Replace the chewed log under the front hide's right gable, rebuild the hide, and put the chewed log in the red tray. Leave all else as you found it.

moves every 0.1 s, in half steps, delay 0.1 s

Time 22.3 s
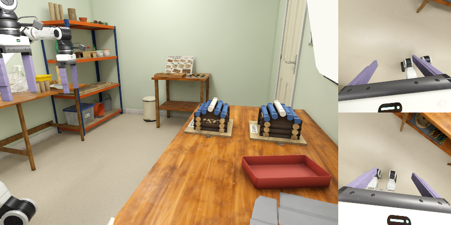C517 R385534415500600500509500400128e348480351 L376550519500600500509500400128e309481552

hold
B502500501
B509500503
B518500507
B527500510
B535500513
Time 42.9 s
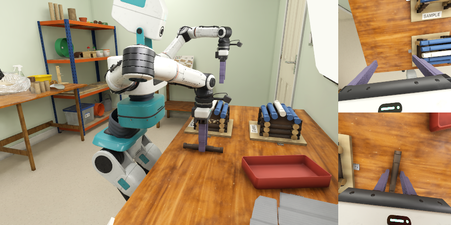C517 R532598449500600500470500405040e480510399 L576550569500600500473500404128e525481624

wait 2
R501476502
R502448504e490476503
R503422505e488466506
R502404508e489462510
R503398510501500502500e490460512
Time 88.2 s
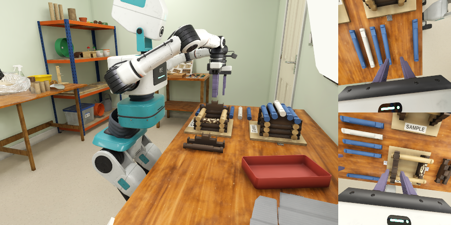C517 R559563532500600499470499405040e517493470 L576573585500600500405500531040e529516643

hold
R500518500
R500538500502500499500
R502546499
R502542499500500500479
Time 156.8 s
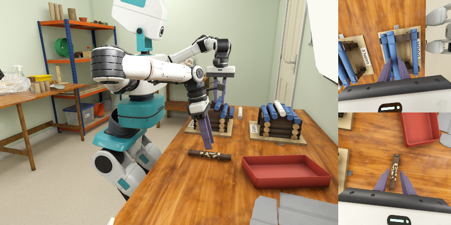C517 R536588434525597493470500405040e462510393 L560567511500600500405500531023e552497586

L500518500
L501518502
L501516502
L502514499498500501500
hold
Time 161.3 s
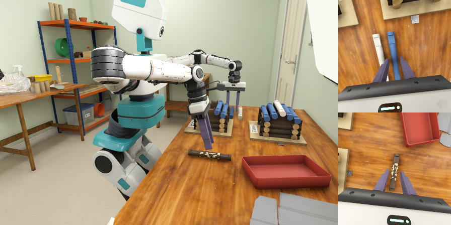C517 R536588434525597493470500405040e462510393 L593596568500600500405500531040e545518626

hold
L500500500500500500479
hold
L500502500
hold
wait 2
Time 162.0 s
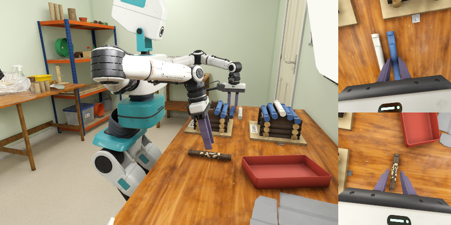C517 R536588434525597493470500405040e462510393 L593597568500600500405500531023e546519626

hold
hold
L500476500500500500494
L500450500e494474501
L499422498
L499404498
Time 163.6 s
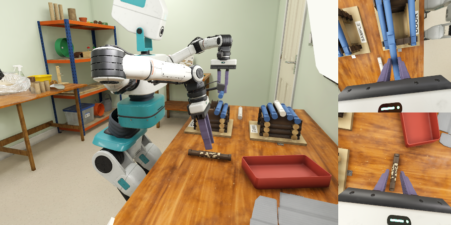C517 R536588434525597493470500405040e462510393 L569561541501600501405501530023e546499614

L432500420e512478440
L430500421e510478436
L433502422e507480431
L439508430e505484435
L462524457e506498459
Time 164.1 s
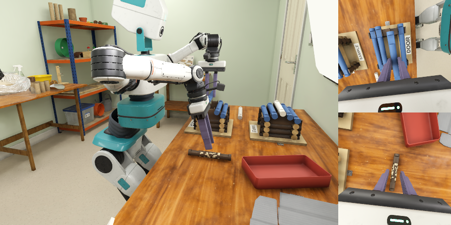C517 R536588434525597493470500405040e462510393 L550562520501600501405501530023e549493596

L485534485e508510485
L499526498
hold
hold
hold
L501508502
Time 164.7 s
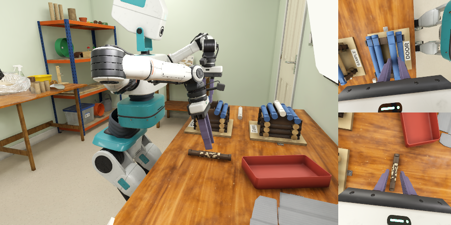C517 R536588434525597493470500405040e462510393 L546567516500600500405500531023e550494591

L498516501
L498520501
L500516500
L502514499
L500514500
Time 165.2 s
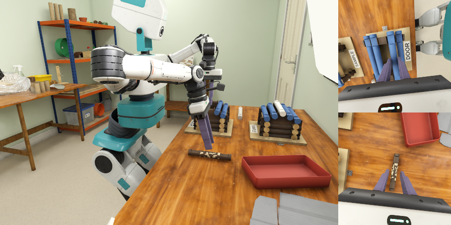C517 R536588434525597493470500405040e462510393 L546571516500600500405500531023e551495591

L500510500
hold
hold
L500500500500500500510
L500500500500500500505
hold
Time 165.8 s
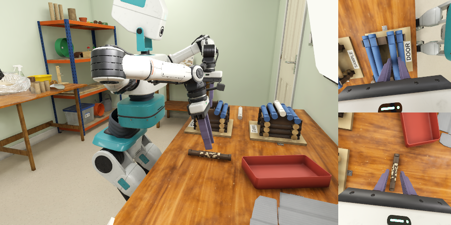C517 R536588434525597493470500405040e462510393 L546573516500600500405500531023e551496591

hold
L500496500
L500478500
L503456501500500500512
L515440512e485478515
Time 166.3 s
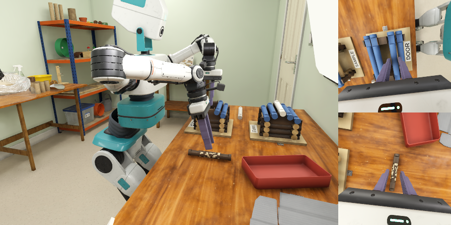C517 R536588434525597493470500405040e462510393 L546570516500600500405500531028e551495591

L532438526e485480528
L550470544e494502541
L566506558e501522549
L575524563e502530551
L575524563e500528547
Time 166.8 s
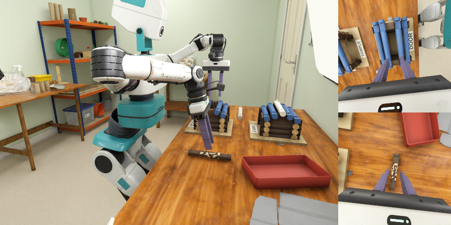C517 R536588434525597493470500405040e462510393 L559562527500600500405500531040e549495600

L573522563e498528544
L576524564e497526538
L576524564
L575524563
L575522563
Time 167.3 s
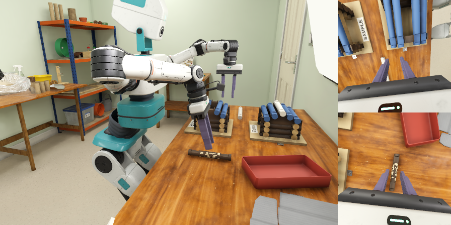C517 R536588434525597493470500405040e462510393 L580568545500600500405500531040e548503612

L575522563
L573524563e501516511
L571528560e503514505
L558546547e507522501
L540564533
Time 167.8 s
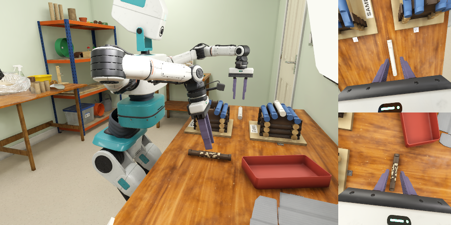C517 R536588434525597493470500405040e462510393 L601576562499600500405500531040e549509616

L520560517
L505544504
L500522500
L500506500
hold
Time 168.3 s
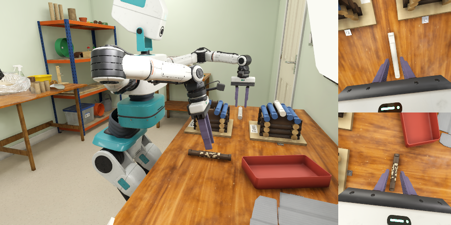C517 R536588434525597493470500405040e462510393 L604588565500600500405500531040e550515617

hold
L500520500
L500538500
L500542500
L500536500
L500522500
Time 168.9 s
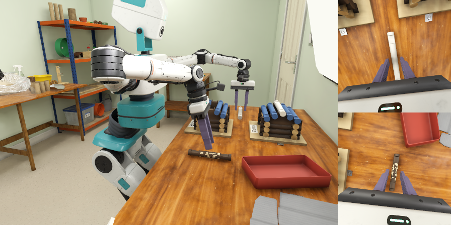C517 R536588434525597493470500405040e462510393 L604594565500600500405500531040e551518617

hold
L499500498
L499500498500500500479
hold
L500502500
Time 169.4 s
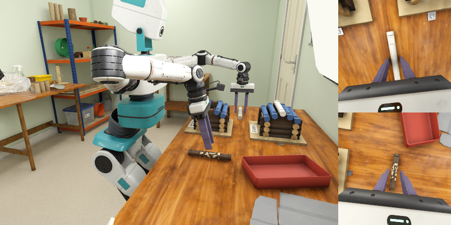C517 R536588434525597493470500405040e462510393 L604597565500600500405500531040e551519617

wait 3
L500502500500500500494
hold
hold
L500480500e497484499
L500456500
L498426496
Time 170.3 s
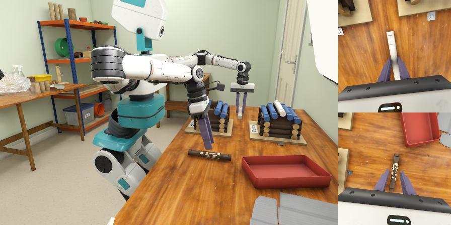C517 R536588434525597493470500405040e462510393 L604596565500600500405500530023e551518617

L493410495
L484406486
L474412471e494458488
L457426457e494458485
L446442447e496466484
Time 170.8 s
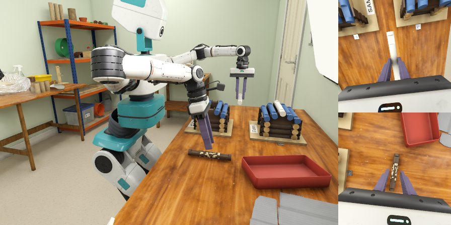C517 R536588434525597493470500405040e462510393 L601573561501600500405501531023e549508616

L438462437e499474480
L434478433e501478477
L432488429
L430492430
L430494430
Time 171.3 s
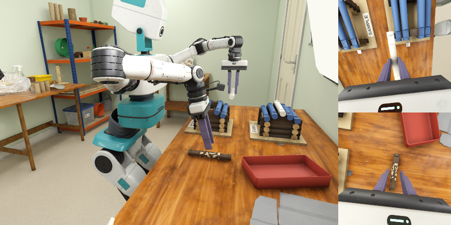C517 R536588434525597493470500405040e462510393 L583563544501600500405501530023e548501610

L430494430e506480459
L431494428e503476453
L429494428e503478449
L431494432e501480445
L437498435e501484445
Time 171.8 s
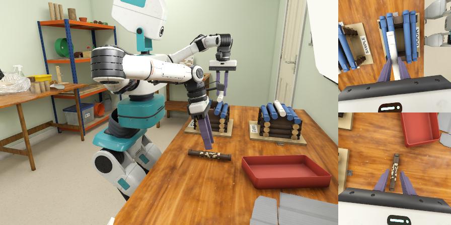C517 R536588434525597493470500405040e462510393 L563561524501600501405500530023e550495598

L454508454e502494461
L476518474e504502478
L491514491e503504492
L499506498
hold
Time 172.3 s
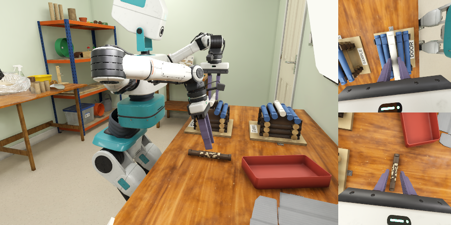C517 R536588434525597493470500405040e462510393 L553563514500600500405500530023e550493588

hold
R494520501 L500508500
R492540502 L500518500
R498546501e509524495 L500520500
R506540499500500500478e511530494 L501518502
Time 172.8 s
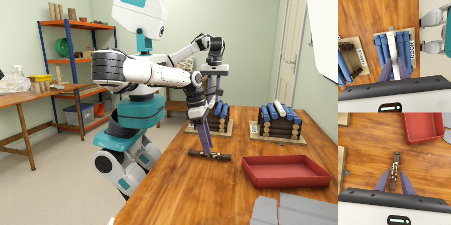C517 R535594434524597493470500405040e462512392 L553566513500600500405500530023e551494589

R505524497 L500516500
L500514500
R500500500 L500508500
hold
hold
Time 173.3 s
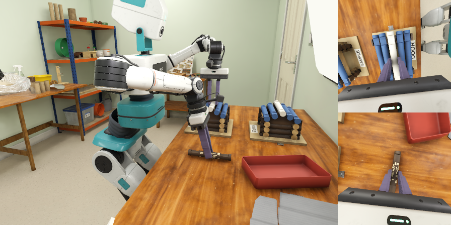C517 R536598434524597493470500405023e464516392 L553569514500600500405500531023e551496588

R500500500500500500495
hold
hold
L500500500500500500510
L500500500500500500505
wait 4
R500490500 L501488502
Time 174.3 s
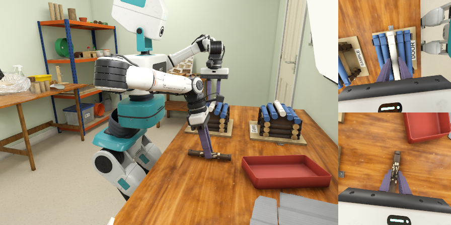C517 R536598434524597493470500405023e464516392 L553569514500600500405500531028e551496588

R500470500 L500466504
R509448495 L504456525500500500512
R526432484 L511460560e485488557
R546442472 L514470585e480496583
R567468461498498501500 L516482597e478508592
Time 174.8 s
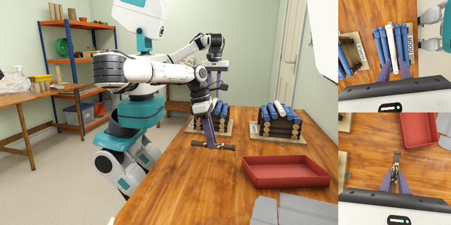C517 R540586431525597493470501405023e463513392 L555560523500600500405500531028e549494595

R579488452 L516490602e476518593
R582498449499498498500 L517492604e472522589
R582502449 L516492602e465524585
R582504449499498498500 L518492601e462526578
R583502451 L518492601e459530573
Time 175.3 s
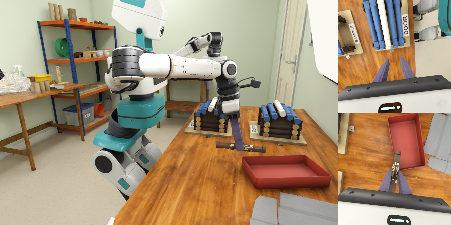C517 R562583418524597493472500404023e474510396 L559557551500600499405501531040e541498621

R582502449499498498500 L516492602e457534569
R580502450 L516492602e457534560
R578502451498498496500 L517490599e458534553
R568502458 L515492587e465530541
R550502470 L510496562e474520527
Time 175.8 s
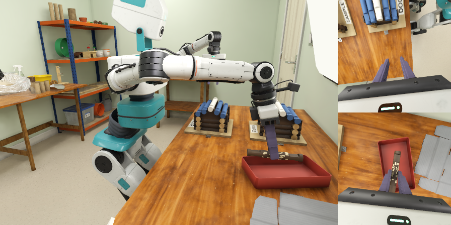C517 R584584404524597494474501403023e491513404 L564555579500600499405500531040e529508640

R528502481497498499500 L506498537
R512502492 L503498514
hold
hold
hold
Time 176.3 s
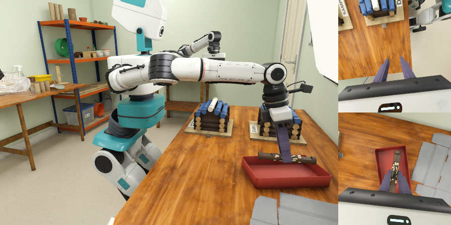C517 R589584401525597493475500403023e497515408 L566554586500600500405500531040e525511644

R500516500
R498534501
R496546502
R496548505502500499500
R497540504
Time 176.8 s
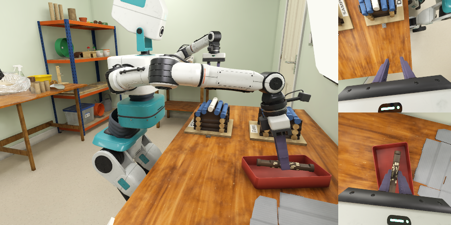C517 R589592402525597493475500403023e497517407 L566554586500600500405500531040e525511644

R500528500500500500517
R499514498
hold
hold
hold
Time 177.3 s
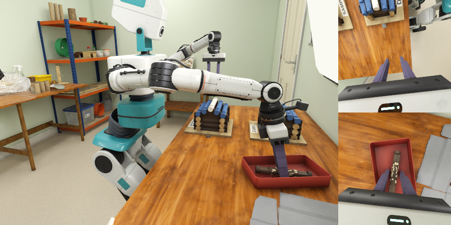C517 R588597402525597494475500403040e497520406 L566554586500600500405500531040e525511644

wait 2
R500478500
R496454505
R482434523502500504500
R468426539503500510500
R452436556503500514500e488458502
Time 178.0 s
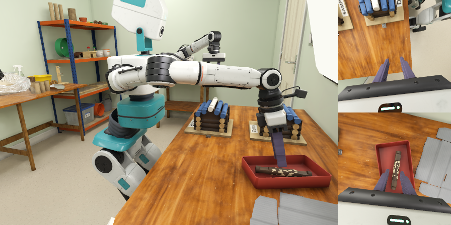C517 R586586405523597494475501403040e495516406 L566554586500600500405500531040e525511644

R442452571504500516500e485460501
R437458575505500518500e486464503
R437458573505500518500
R438460572505500518500
R439462570505500518500
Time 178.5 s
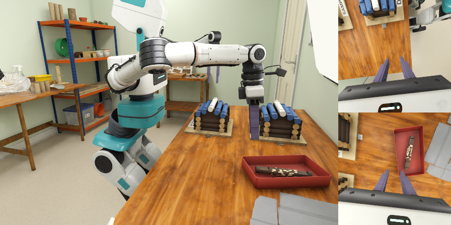C517 R570572424509600497475500403040e491505406 L566554586500600500405500531040e525511644

R452468556505500513500
R468478539505500509500
R485490519
R497498506
hold
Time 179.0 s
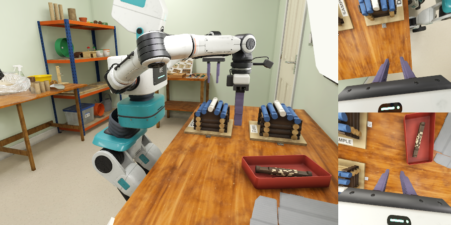C517 R560566435501600500474500403040e490501407 L566554586500600500405500531040e525511644

hold
hold
hold
hold
hold
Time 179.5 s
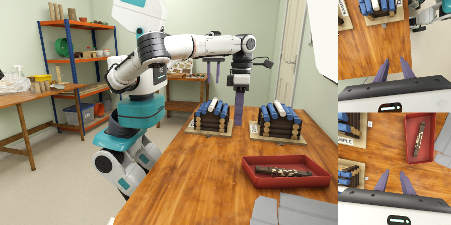C517 R560566435500600501475501403040e490501407 L566554586500600500405500531040e525511644

hold
hold
hold
hold
hold
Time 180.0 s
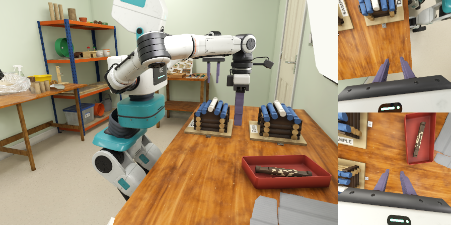C517 R560566435500600501475501403040e490501407 L566554586500600500405500531040e525511644

done
